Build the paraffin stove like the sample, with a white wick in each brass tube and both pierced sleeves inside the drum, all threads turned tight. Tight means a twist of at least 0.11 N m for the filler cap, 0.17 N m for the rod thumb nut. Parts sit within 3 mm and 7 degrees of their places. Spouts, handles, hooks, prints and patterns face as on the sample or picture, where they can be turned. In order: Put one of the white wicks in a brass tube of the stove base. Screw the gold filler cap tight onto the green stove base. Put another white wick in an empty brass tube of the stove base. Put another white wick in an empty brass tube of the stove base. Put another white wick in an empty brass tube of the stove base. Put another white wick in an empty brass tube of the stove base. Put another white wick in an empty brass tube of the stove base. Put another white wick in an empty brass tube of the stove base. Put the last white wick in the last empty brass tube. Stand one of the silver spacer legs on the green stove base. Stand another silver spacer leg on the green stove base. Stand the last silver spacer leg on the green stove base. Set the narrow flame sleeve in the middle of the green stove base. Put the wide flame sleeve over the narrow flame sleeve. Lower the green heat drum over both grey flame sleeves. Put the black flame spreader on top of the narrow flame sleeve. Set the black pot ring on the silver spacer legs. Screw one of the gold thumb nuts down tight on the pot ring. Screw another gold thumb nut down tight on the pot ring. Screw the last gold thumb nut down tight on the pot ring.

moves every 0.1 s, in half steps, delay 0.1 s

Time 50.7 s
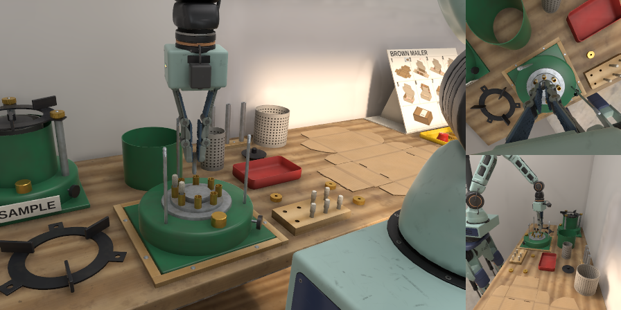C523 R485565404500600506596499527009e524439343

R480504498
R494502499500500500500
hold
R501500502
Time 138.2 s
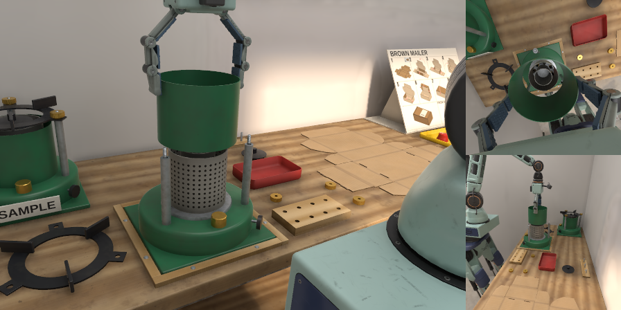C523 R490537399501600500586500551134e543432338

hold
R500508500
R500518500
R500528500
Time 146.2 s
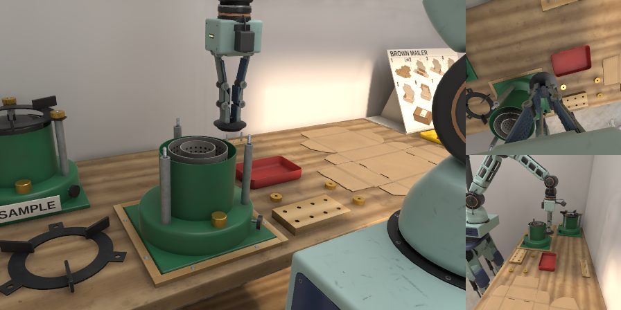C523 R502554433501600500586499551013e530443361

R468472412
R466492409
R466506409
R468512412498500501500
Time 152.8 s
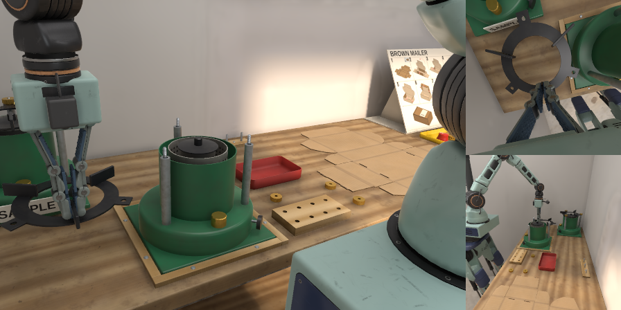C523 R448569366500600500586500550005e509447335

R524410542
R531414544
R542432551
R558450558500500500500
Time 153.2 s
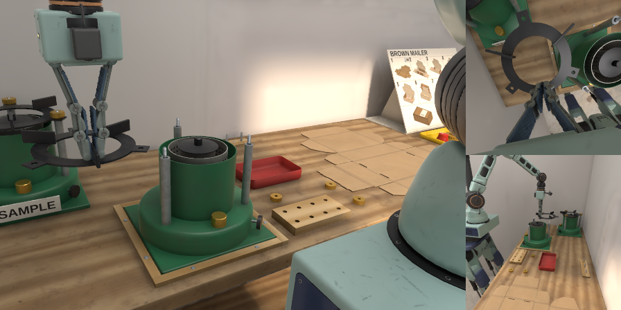C523 R454550376500600500586500551005e520440337

R573464557
R584472548
R591484534
R596492522
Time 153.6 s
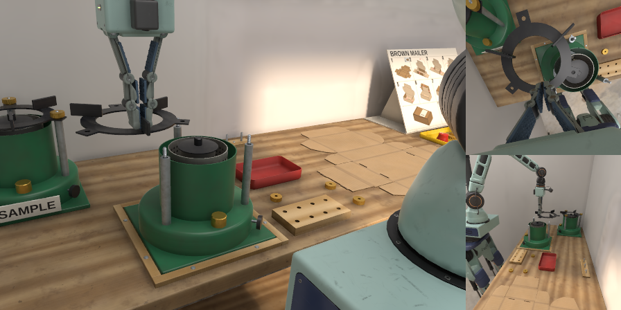C523 R471543387500600499586500551005e531435338

R596496509
R594498500
R571498495
R547498494
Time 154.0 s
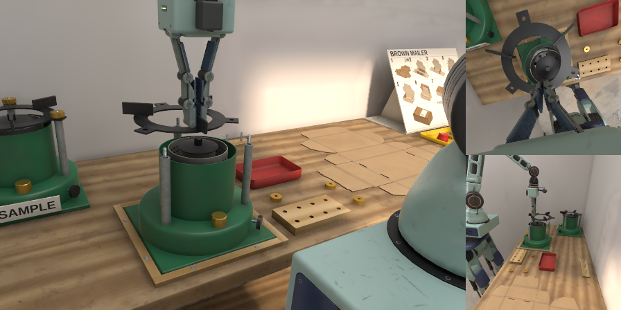C523 R491543389500600500586500551005e545431336

R520498496
R504500499
hold
hold
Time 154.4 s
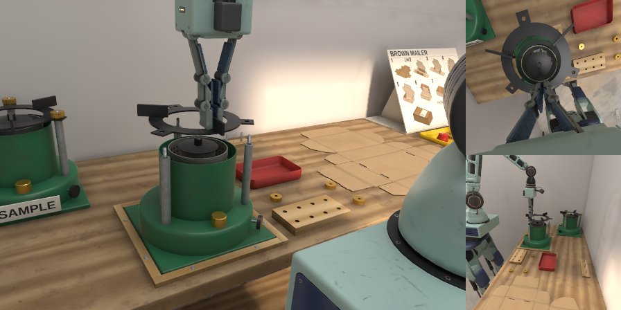C523 R496543388501600500586499551005e549430334

R507508489
R513520481
R510522487
R502518496
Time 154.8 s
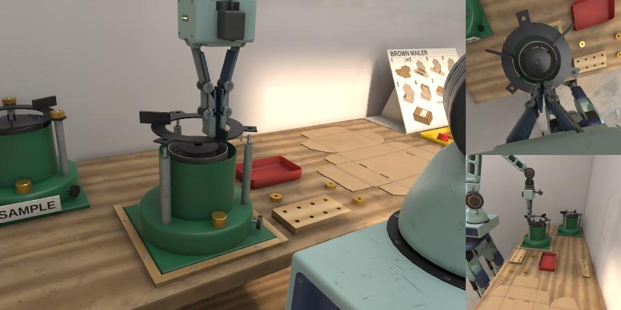C523 R497546386501600500586499551005e550430334

R498514501
R498512501
R500506500
R500502500503500500500
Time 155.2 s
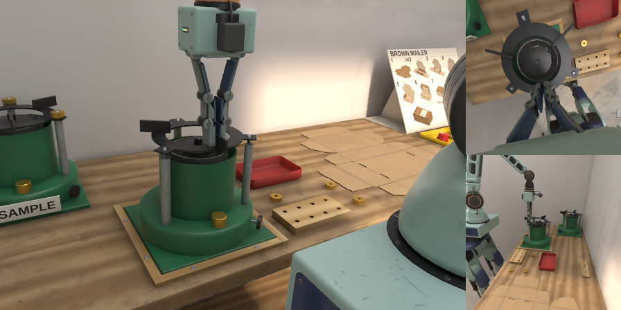C523 R497550386501600500586499551005e548430335

hold
hold
R502502499
R502508499
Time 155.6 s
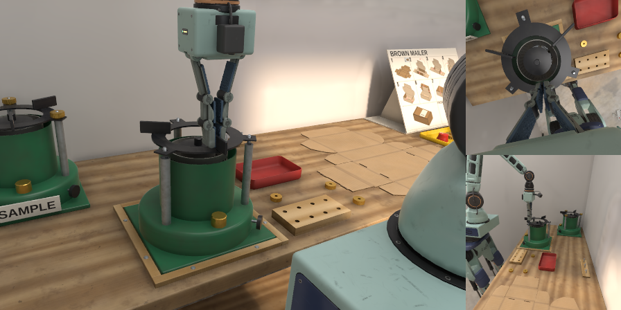C523 R497550386501600500586499551005e548430335

R500510500
R498508501
R500504500
hold
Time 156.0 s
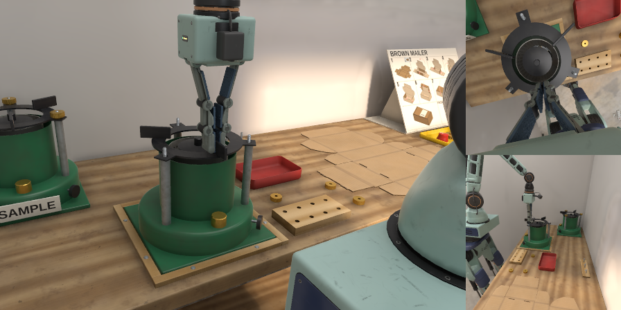C523 R497552386501600501586499551005e546430335

hold
hold
R500502500500498500514
hold
R500502500500500500500
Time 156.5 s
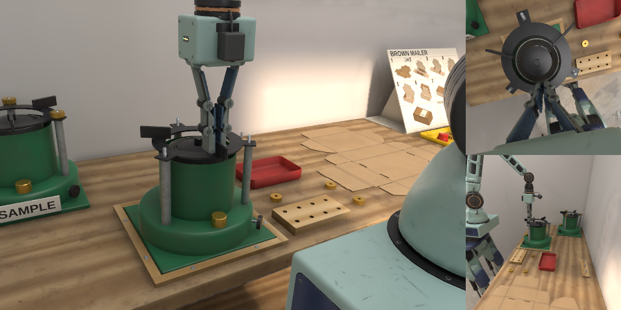C523 R497552386501600501586499551010e546430335

hold
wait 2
R500492500
R500476500
R503458500
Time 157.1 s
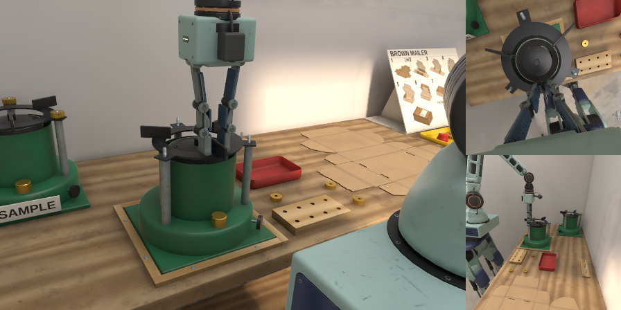C523 R497552386501600501586499551020e547430335

R506442501500496500500
R524450504500486500520
R550478510500470500500
R574506517497456500500
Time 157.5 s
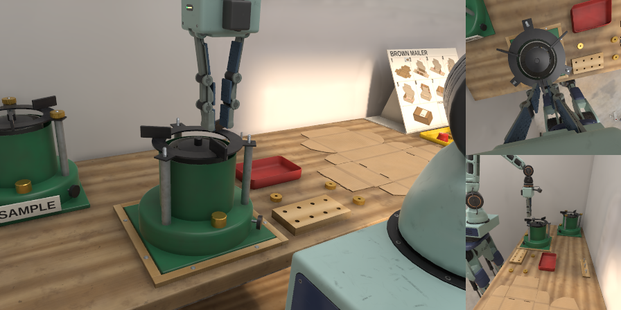C523 R499541386501600501583499555020e554429332

R584522526497446500500
R582532539500440500500
R575542547502438499500
R561554551502444499500
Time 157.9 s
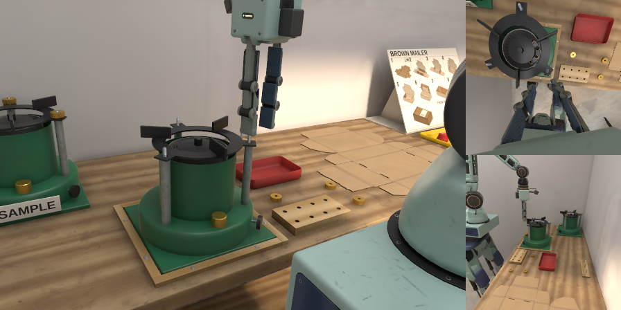C523 R517545392500600500556500583040e559428331

R546568553502450499500
R536576556502454499500e430518560
R530578558502456499500
R521576560502458499500
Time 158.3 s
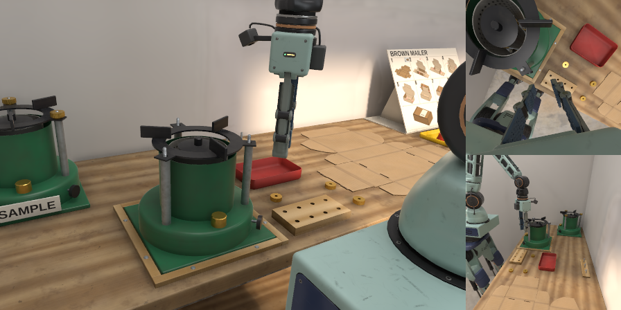C523 R528559404500600500521500598040e548431341

R517576561502458499500
R511576561502460499500
R506574560502464499500
R502564553503470500500
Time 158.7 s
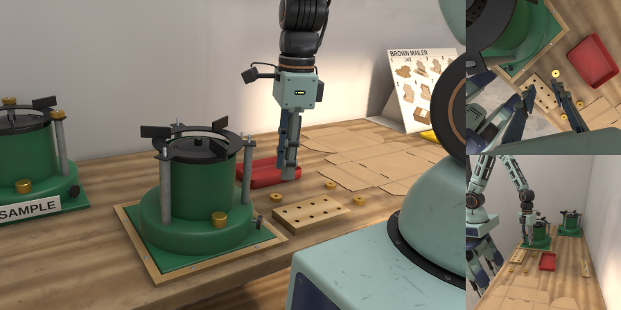C523 R531576417500600499490501599040e537440360

R499544537503480500500
R498524520503488500500
hold
hold
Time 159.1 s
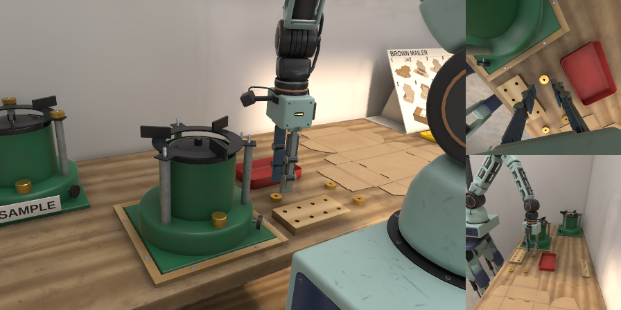C523 R532587425501600500474500596040e535447372

hold
hold
R493514501
R488528502
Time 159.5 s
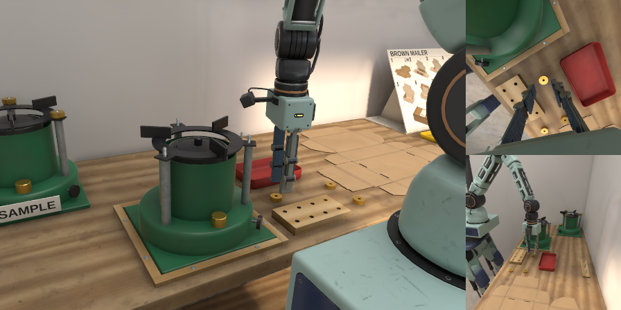C523 R532587425500600501473500596040e535447372

R491528502
R498520501
R502516499
R500514500500500500470
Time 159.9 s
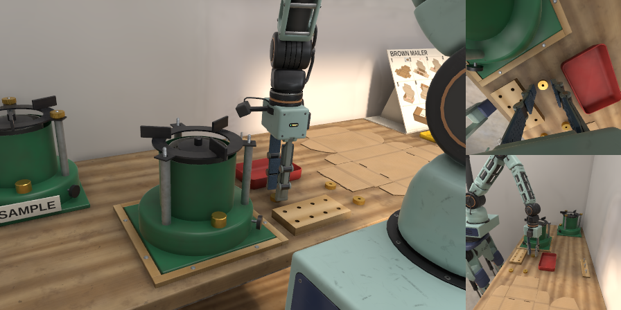C523 R530592426500600501473500596040e533450375

R501508502
R501504502
hold
hold
